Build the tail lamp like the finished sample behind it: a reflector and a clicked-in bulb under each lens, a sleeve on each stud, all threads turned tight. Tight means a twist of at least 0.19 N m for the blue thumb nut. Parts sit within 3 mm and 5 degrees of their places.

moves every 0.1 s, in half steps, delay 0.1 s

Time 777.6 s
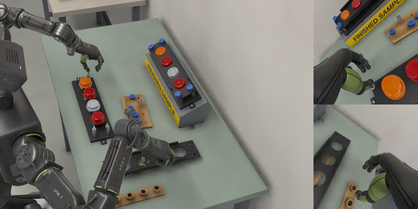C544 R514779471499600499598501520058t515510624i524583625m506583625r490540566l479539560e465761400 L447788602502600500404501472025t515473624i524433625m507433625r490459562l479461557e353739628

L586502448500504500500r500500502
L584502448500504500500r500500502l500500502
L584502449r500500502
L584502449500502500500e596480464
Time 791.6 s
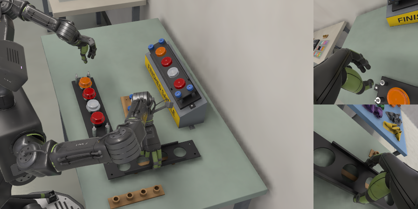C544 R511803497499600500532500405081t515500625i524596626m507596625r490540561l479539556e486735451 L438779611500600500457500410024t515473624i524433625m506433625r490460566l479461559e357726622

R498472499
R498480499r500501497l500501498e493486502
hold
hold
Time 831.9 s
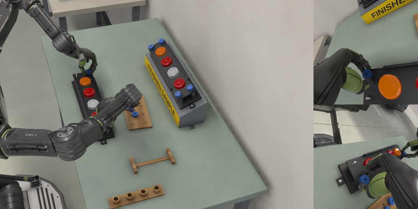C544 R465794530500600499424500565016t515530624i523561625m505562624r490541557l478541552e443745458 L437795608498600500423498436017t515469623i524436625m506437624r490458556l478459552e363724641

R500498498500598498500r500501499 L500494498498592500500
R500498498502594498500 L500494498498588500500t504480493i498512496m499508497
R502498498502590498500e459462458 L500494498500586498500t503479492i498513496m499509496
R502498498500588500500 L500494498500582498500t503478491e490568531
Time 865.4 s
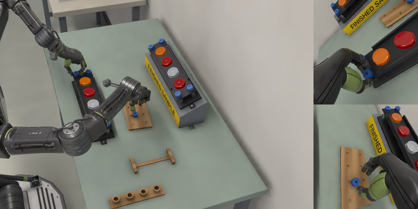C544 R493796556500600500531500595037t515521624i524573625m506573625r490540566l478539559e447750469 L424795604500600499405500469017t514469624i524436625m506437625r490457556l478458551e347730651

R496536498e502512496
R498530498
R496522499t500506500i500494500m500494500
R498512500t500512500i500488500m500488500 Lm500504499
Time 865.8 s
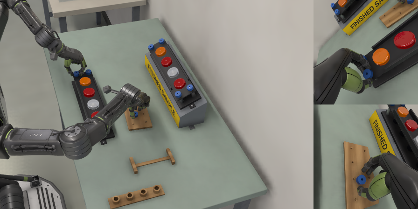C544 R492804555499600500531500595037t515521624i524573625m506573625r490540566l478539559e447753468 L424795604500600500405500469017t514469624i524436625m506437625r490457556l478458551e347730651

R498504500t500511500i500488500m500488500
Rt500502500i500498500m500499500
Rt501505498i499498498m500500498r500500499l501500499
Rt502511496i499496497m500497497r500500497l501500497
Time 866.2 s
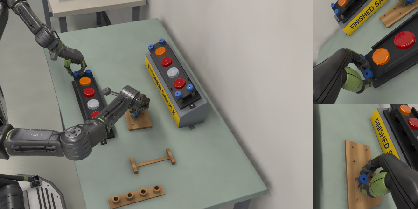C544 R492806555499600500531500595020t514529625i524564626m506563626r490540566l478539559e447754468 L424795604500600500405500469017t514469624i524436625m506437625r490457556l478458551e347730651

Rt502513496i499494498m500495498
R498494498i499493498r500500497l501500497
R497476496t501510497r500500497
R491456493500502500500i499492498m500495498r500500497l500500498
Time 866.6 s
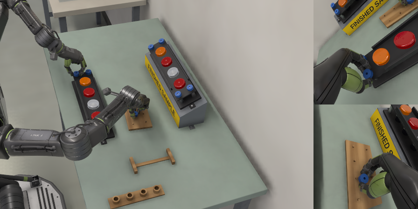C544 R492806555499600500531500595018t515531623i524565625m506563624r490540563l479539556e447754467 L424795604500600500405500469017t514469624i524436625m506437625r490457556l478458551e347730651

R474446481500514498500r500500497l500500498
R458448468500526498500
R447452461500534500500t502511497r500501497l500501498e469442448
R445458457498536500500
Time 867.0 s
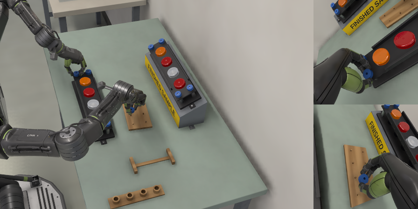C544 R487796551500600501541499591018t514531623i524564625m506563624r490540559l479539554e444747461 L424795604500600499405500469017t514469624i524436625m506437625r490457556l478458551e347730651

R443464456500538500500
R441470456500538500500r499501499l500501499
R441480456500536502500
R441488456500536502500
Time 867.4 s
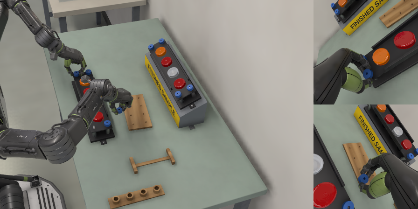C544 R475788542501600500564499577018t515531623i524564625m506563624r490541557l479540552e437737450 L424795604500600500405500469017t514469624i524436625m506437625r490457556l478458551e347730651

R441492456500538500500r500501499l500501499e470474470
R441492456500538500500e469474474
R445494459498534502500
R450496463498530502500
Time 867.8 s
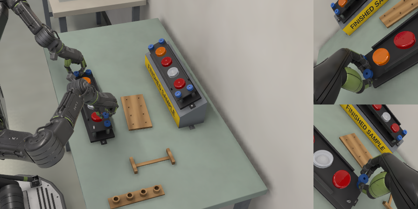C544 R460787531501600500584499554018t515531623i524564625m506563624r490542556l478542551e429731441 L424795604500600500405500469017t514469624i524436625m506437625r490457556l478458551e348730651

R463496473500524500500
R478496483500516500500
R489498493
hold
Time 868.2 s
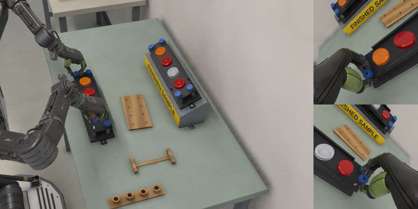C544 R454786526501600500591499540018t515531623i524564625m506563624r490542556l478542551e427730440 L424795604500600500405500469017t514469624i524436625m506437625r490457556l478458551e348730651

hold
hold
hold
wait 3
R494510499
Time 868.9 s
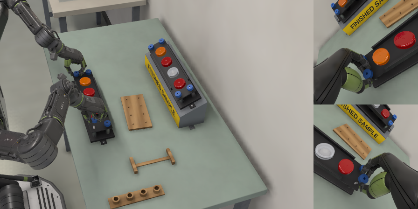C544 R453786526500600500592500540018t515531623i524564625m506563624r490542556l478542551e427730440 L424795604500600500405500469017t514469624i524436625m506437625r490457556l478458551e348730651

R492520499
R492526497
R494526497
R498524500e504502502
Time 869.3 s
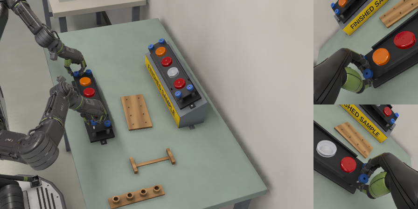C544 R452790526500600500592500540018t515531623i524564625m506563624r490542556l478542551e427731440 L424795604500600500405500469017t514469624i524436625m506437625r490457556l478458551e348730651

R498518500
R498510500
hold
hold
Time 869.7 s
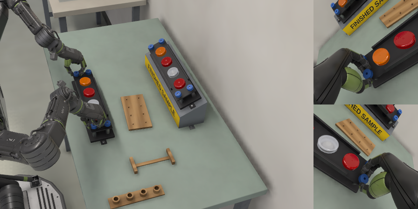C544 R452794526500600500592500540018t514531623i524564625m506563624r490542556l478542551e428732440 L424795604500600500405500469017t514469624i524436625m506437625r490457556l478458551e348730651

R498500502500520500500t503514496i498492498m500494498 L498500500500536500500t501485495i499508498m500506498
R498500502500540500500t504523492i498487496m499490496 L498500500500574500500t502476491i498512496m500510496r500501500
R498498502500544500500t505525491m499489496 L498500502500586498500t503475490i498513496m500511496
R498498502500544500500i498486496r500501500 L498500502500582498500t503474490i498515495m500512495
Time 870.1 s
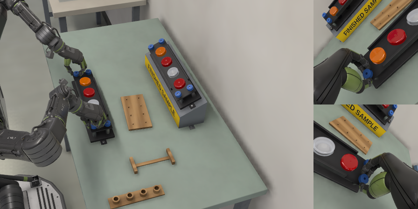C544 R452794526500600500596500527017t514531623i524563625m506562624r490542556l478542551e429729444 L424795604499600500400499494017t514468624i524436625m506437625r490457556l478458551e343735654

R498500500500542500500i497486495m500488495e506470549 L500500500500580498500t503475490r500499500e491558521
R498500500500544500500t506525490 L498500500500582500500e512568520
R498498502500546500500 L498500502500584500500e526570516
R498498500500548500500 L498502502502590500500e539562509
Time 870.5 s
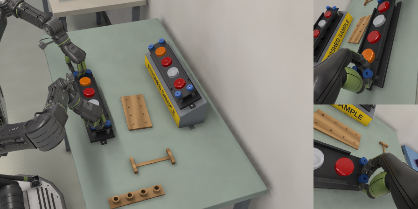C544 R452794526500600500600500495016t514531623i524563625m506562624r490543556l478542551e430724454 L424795604500600500415500553016t513467624i525436625m507437625r490457556l478458551e341748659

R498500500500552500500 L496502501502598500500
R498500500500554498500 L496502501500604500500
R498498502500556498500 L496502501500608500500
R498498500500556500500 L494502501502608500500
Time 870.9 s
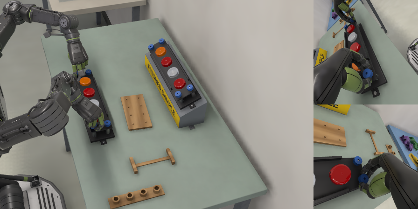C544 R452794526500600500591500458016t514531623i524563625m506562624r490543556l478542551e431720465 L425795604501600500470501596016t513467623i525436625m507437625r490457556l478458551e353757659

R498500500500556500500e502494549 L494502501502608502500t505475490e590500461
R498500500500556500500 L494502501504608502500e587488455
R498498500500556500500 L492502501504610501500
R498498500500556500500 L492502503504610501500t508475490m499513494e573486449
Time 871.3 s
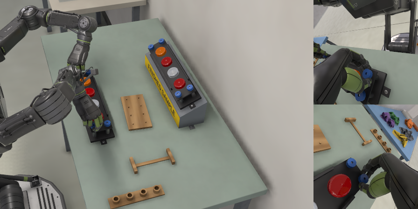C544 R452794526501600500566500425016t515531623i524563625m506562624r490543556l478542551e432719475 L425795603501600498548501588016t512467623i525437625m507437625r490457556l478458551e371757651

R498500500500556500500 L494502503504608501500e557456447
R498500500500556500500 L494502503504608501500e542420441
R498500500500556500500e498498530 L493502505504608501500t507473489i497512496m499511496e528406437
R498498500500544500500t502514496i499492498m500494498e488486529 L493500505504586501500t503484495i498507498m500505498e516428452
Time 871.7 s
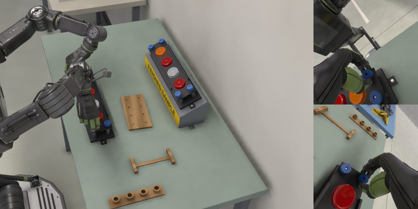C544 R452794526501600500529500404016t515531623i524563625m506561624r490543556l478542551e433720482 L425795603501600498597500526016t514469624i524438624m506439624r490457556l478458551e384748640

R498498500500516500500t500501500i500499500m500499500 L493500507504538501500t499498500i500501500m500499500
R498500500500498500500t500498500i500502500m500502500 L495502507504504501500t498501500i501498500m501497500
R498500500500494500500t500497500i500504500m500504500 Lt499502499i501496500m500495500
Rt500494500i500507500m500507500r500499502l500499501 Lt501505499i501492500m500492500r500501502l500501501
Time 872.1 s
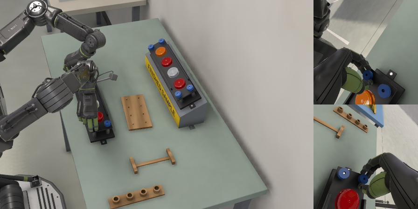C544 R452794526501600500512500401020t515529624i524564625m506562625r490543556l478542551e431718485 L424795603500600499600500490020t512472624i524437625m506438624r490457556l478458551e385739634

R498498500t500494500i500506500m500508500r500498503l500498504 Lt503505500i500495501m500493501r500502503l500501503
Rt500496500i500503500m500505500r500497504l500499503 Lt503504501i499497501r500504504l501502506
Rr500499506l501499505 Lt502501501i499499501r500503504
Rm500500501 Lr500502504l500500502
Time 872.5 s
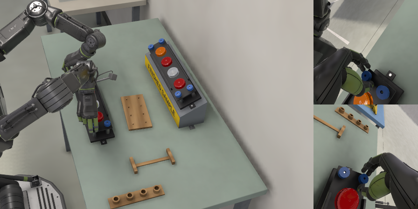C544 R452795526500600500513500401033t515523624i524571625m506570625r490541559l478540554e431718485 L424795604500600499600500491033t514478624i524430625m506430625r490459559l478460554e385739634

R498498498r500500504l500500503 L500498498i500499500r500500502l500500502
Rl500500502 Lr500500502
R498498498r500500502 L498498498r500500502
Ll500500502
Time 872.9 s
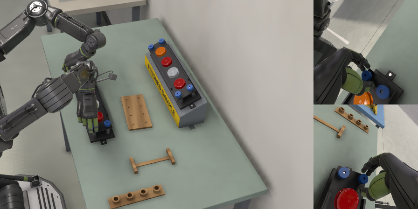C544 R452794526500600500513500401033t515523624i524571625m506571626r490540565l478540558e431718485 L424795604500600500600500491033t515477625i524429626m506429625r490461564l478461558e385739634

Rr500500501l501500501 Lr500499501
L498498498500498500500r500499501
R498498500500486500500 L498498498500486500500r500499501
R498498500500468500500 L501496496500468500500l501500500e496498503
R500496498500438500500 L500496498500440500500r500500501
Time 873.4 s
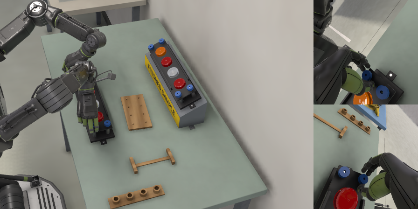C544 R452795526500600500521500402033t515523624i524571625m506571626r490540566l479540559e431718484 L424795603500600500600500499033t515477625i524429626m506429625r490460565l478461559e385739634

R498496498500410500500e490490452 L498498498498416500500e472500527
R498498500500396500500 L496500499498406500500
R498498500500394500500 L496496499500404500500
R498498498500394500500e494514406 L498496498500402500500
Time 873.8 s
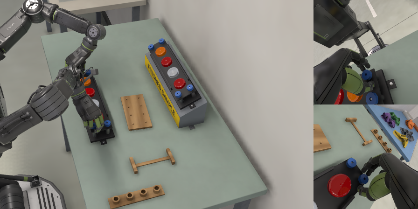C544 R452794526500600500577500436033t515523624i524571625m506571626r490540566l479540559e430716474 L424795603500600500582500557033t515477625i524429626m506429625r490460566l479461559e380739639

R498498498500394500500 L500498498500402500500e432528556
R498498498500392500500 L498498500498402500500
R498498498500394500500e489558386 L498498500498402500500e420508542
R498500498500400500500 L498496498500408500500
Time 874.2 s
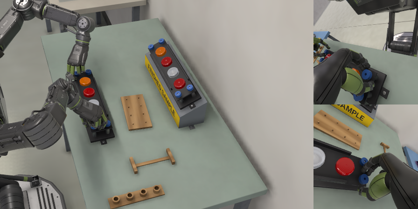C544 R452794526500600500599500512033t515523624i524571625m506571626r490540566l479540559e428722452 L424795603500600500522500597033t515477625i524429626m506429625r490460566l479461559e366743650

R499500496500404500500 L498496498500414500500
R501500496500408500500 L498498500498418500500
R500498498500414500500 L500498500498422500500
R500498500500418500500e504554472 L500496500498424500500
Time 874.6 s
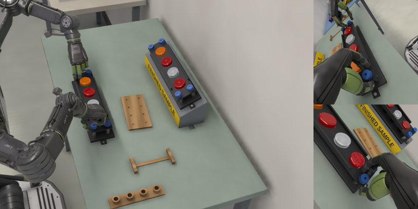C544 R452794525500600500568500573033t515523624i524571625m506570626r490540566l479540559e426736433 L424795603500600500460500591033t515477625i524429626m506430625r490460566l479461559e350742656

R500500500500418500500 L500498498500424500500
R500500498500416500500 L498498498500424500500
R500498498500416500500 L498498498500426500500m500499500
R498500500500420500500 L498498498498428500500
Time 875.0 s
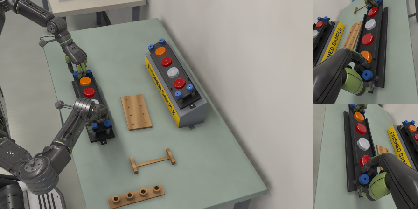C544 R452794525500600500513500599033t515523624i524571625m506570626r490540566l479540559e427746430 L424795603500600500417500555033t515477625i524429626m506429625r490460566l479461559e341737655

R498500500500422500500 L498498498498430500500e501464480
R498498500500418500500 L498498498500428502500e517488492
R498498500500414500500 L500498500500422502500e535502496
R498500502500408498500 L500498502500416500500e553506495
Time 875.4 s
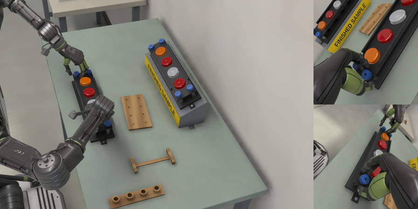C544 R452794525500600500455500589033t515523624i524571625m506570625r490540566l479540559e434750437 L424795603499600500400499505033t515477625i524429626m506429625r490460566l479461559e340730652

R498500500500402498500 L500498500500408500500
R500498500498396500500 L500498500498402500500
R500498500498392500500e534500595 L500498498498402500500
R498498500500392500500 L500498498500402502500
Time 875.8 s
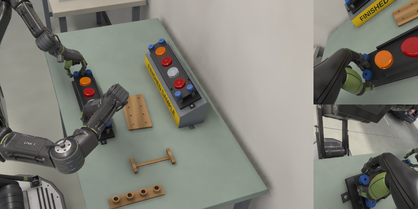C544 R453794526500600500406500534033t515523624i524571625m506570625r490540566l479540559e443752453 L424795603500600500420500440033t515477625i524429626m506429625r490460566l479461559e354726646

R496498499498392500500e515490583 L498498500500400502500
R498498500498404500500t500507501i500492500m500491500e505472571 L496500499500412500500t500491500i500509500m500508500
R498498500498440498500t500511501i500488500m500488500e499470542 L496500499500444500500t500487500i500513500m500512500
R498498500498474498500t500511500i500489500m500494500 L498498500500474500500t500491500i500506500m500508500
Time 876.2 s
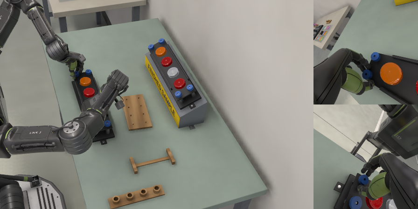C544 R452794526500600500407500463025t515526625i524566626m506566626r490540566l479540559e447749470 L424795603500600500474500403024t515473625i524434626m506433625r490460566l479461559e369719632

Rt500500499 Lt500493497i499504498m500502498r500500499l500500499
R498498498500498500500t501510497i499497499m500495498r500500499 Lt502482493i498508496m499506496r500500497l500500497
Rt502519494i498493497m500490496r500500497l500500498 Lt504473488i497513495m499511494
Rt502523493i498492496m500489495 Lt504474490r500500497l501500497
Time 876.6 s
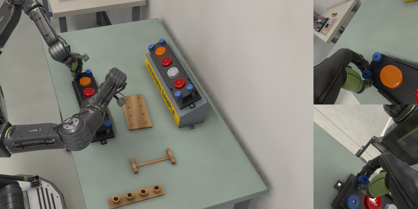C544 R452794526500600500410500457019t515528625i524561626m506562626r490540566l479540559e447747472 L424795603500600500480500402017t515469624i524436625m506436625r490460564l479461557e371718630

R496498499500504500500i498491497m500489495r500500497l501500497 L498496500500504500500t504474490i498515495m500512495r500500497
R496498499500518500500r500500497e497494492 L498496502500516500500r500500497l501499498
R496496498500538500500t502523492m499488495r500500497l500500498 L496496501500536500500r500500497l500500498
R498498500500568498500t502526491i498490497r500500497l500500498 L498496502500564500500r500500497l500500498e454510540
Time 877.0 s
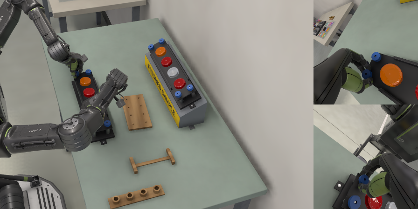C544 R452794526500600500406500465017t515529625i524560625m506561625r490540562l479540556e446747471 L424795603500600500472500404016t516469624i525437625m506437624r490460561l479460555e370719631

R498498500500590498500t503528490i498489496m499486494r500500497l500500498 L498496500500584498500
R496498498500600500500t504530488i498487495m500485493l500501498e482498423 L498494500500590498500t501473489m500509496r500499498l500499498
R498498500500602500500r500501498l500501498 L498494500500592498500
R498498500500602500500l500501498e467496413 L498494500500594498500
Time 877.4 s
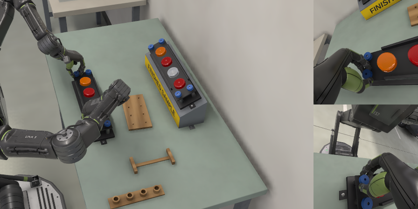C544 R452795526500600499405501531016t513530624i524560625m506561625r490540559l479540553e444747459 L424795603499600500422499438016t516468624i525437625m506438624r491460558l479460552e358723642

R498498498502602498500r499501498 L498494500500592498500m500510496r499499499l500499499
R498498498502598498500e458492422 L498494500502588498500e441552539
R498498498500594500500 L500494500502586498500
R498496498500590500500t506529489r500502499l500501499 L500494500500582498500t501474490r500498499
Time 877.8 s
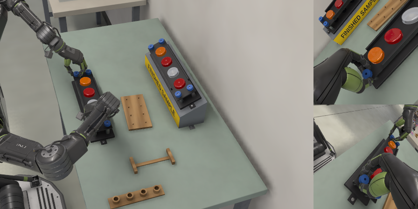C544 R452795526500600499451501587016t513530624i524560625m506562626r490541557l478541551e436746442 L424795603499600500400499501016t516468624i525437625m506437625r490459557l478458551e344736654

R498498498500588498500e456480452 L500494502500580498500e489556523
R499498496500586498500 L500496502500578498500e506562519
R499496496500582498500 L500496502500574500500e521556513
R498496498500578498500 L500496500502572500500
